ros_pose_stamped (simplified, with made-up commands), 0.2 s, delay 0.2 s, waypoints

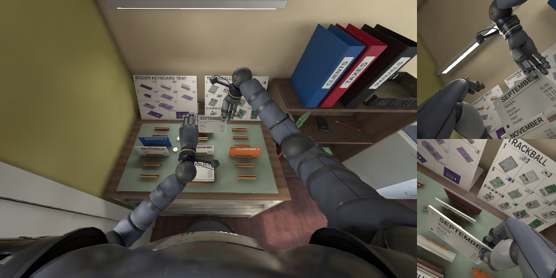R 605 -73 217, -46 18 -87, 88 -1 -47, 0, tips 16 38 124, 21 53 125, 4 52 125, -13 48 122, -27 50 109. L 527 60 226, 79 -1 -61, -61 1 -79, 96, tips 15 19 119, 21 -111 122, 4 -113 121, -13 -114 118, -28 -111 97. Base. Head 0 54. Camera 123 0 716, 58 0 -81, 0 -100 0
right_pose: {position: {x: 0.6048, y: -0.0734, z: 0.2170}, orientation: {x: -0.703, y: -0.663, z: 0.111, w: 0.231}}
right_gripper: {position: 0.0000}
right_thumb: {thumb_x: 0.0157, thumb_y: 0.0383, thumb_z: 0.1238}
right_index: {index_x: 0.0205, index_y: 0.0534, index_z: 0.1252}
right_middle: {middle_x: 0.0035, middle_y: 0.0518, middle_z: 0.1254}
right_ring: {ring_x: -0.0125, ring_y: 0.0477, ring_z: 0.1218}
right_little: {little_x: -0.0273, little_y: 0.0498, little_z: 0.1094}
left_pose: {position: {x: 0.5269, y: 0.0602, z: 0.2260}, orientation: {x: -0.630, y: 0.638, z: -0.315, w: 0.312}}
left_gripper: {position: 0.0960}
left_thumb: {thumb_x: 0.0151, thumb_y: 0.0192, thumb_z: 0.1194}
left_index: {index_x: 0.0209, index_y: -0.1111, index_z: 0.1220}
left_middle: {middle_x: 0.0041, middle_y: -0.1133, middle_z: 0.1215}
left_ring: {ring_x: -0.0126, ring_y: -0.1139, ring_z: 0.1177}
left_little: {little_x: -0.0284, little_y: -0.1113, little_z: 0.0972}
base: {forward: 0.0000, left: 0.0000, turn_left: 0.000}
head: {pan: 0.001, tilt: 0.949}

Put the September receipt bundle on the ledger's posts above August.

right_pose: {position: {x: 0.6082, y: -0.0788, z: 0.2171}, orientation: {x: -0.702, y: -0.660, z: 0.121, w: 0.239}}
right_thumb: {thumb_x: 0.0162, thumb_y: 0.0500, thumb_z: 0.1195}
right_index: {index_x: 0.0201, index_y: 0.0454, index_z: 0.1222}
right_middle: {middle_x: 0.0045, middle_y: 0.0471, middle_z: 0.1232}
right_little: {little_x: -0.0273, little_y: 0.0497, little_z: 0.1094}
left_pose: {position: {x: 0.5470, y: -0.0097, z: 0.2160}, orientation: {x: -0.613, y: 0.621, z: -0.347, w: 0.345}}
left_thumb: {thumb_x: 0.0153, thumb_y: 0.0191, thumb_z: 0.1195}
left_index: {index_x: 0.0211, index_y: -0.1150, index_z: 0.1197}
left_middle: {middle_x: 0.0039, middle_y: -0.1125, middle_z: 0.1214}
left_ring: {ring_x: -0.0126, ring_y: -0.1139, ring_z: 0.1175}
left_little: {little_x: -0.0285, little_y: -0.1113, little_z: 0.0972}
base: {forward: 0.0000, left: 0.0000, turn_left: -0.001}
head: {pan: 0.006, tilt: 0.947}
